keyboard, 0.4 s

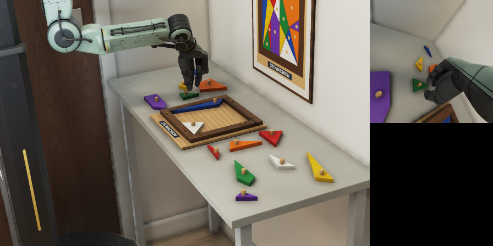R -24 775 1932, 1 100 -1, 35 0 94, 22, tips 20 36 149, 31 77 150, 8 77 149, -13 49 79. Base. Camera 834, -3 43 90, 100 6 0

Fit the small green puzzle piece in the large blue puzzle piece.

> a6 f3 w8 q3
